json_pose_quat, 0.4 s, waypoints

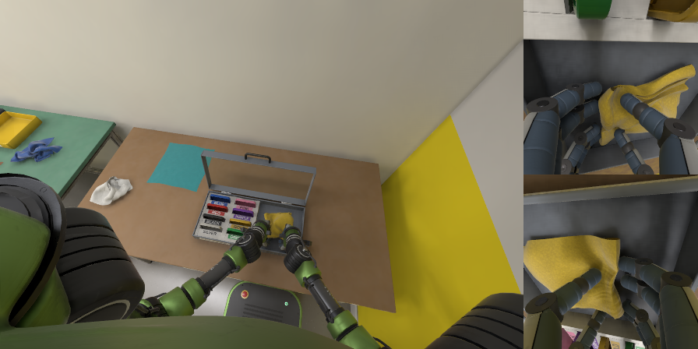R 378 -32 870, 22 21 -95, -97 0 -23, 19, tips 0 -19 145, 12 16 146, -12 18 146. L 378 42 871, 22 -22 -95, 97 -2 23, 21, tips 0 20 146, 12 -18 146, -12 -18 146. Base. Camera 99 13 1825, 52 10 -85, 19 -98 0
{"right": {"position": [0.378, -0.032, 0.870], "rotation": [0.154, -0.708, 0.690, -0.007], "gripper": 0.019, "thumb": [0.000, -0.019, 0.145], "index": [0.012, 0.016, 0.146], "middle": [-0.012, 0.018, 0.146]}, "left": {"position": [0.378, 0.042, 0.871], "rotation": [0.157, 0.713, 0.683, 0.001], "gripper": 0.021, "thumb": [0.000, 0.020, 0.146], "index": [0.012, -0.018, 0.146], "middle": [-0.012, -0.018, 0.146]}, "base": [0.000, 0.000, 0.000]}

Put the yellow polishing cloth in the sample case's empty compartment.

{"right": {"position": [0.362, -0.032, 0.874], "rotation": [0.065, -0.702, 0.704, 0.084], "index": [0.012, 0.018, 0.147], "middle": [-0.012, 0.018, 0.147]}, "left": {"position": [0.361, 0.042, 0.875], "rotation": [0.070, 0.707, 0.698, -0.090], "gripper": 0.020, "thumb": [0.000, 0.020, 0.145], "index": [0.012, -0.019, 0.146], "middle": [-0.012, -0.018, 0.147]}}
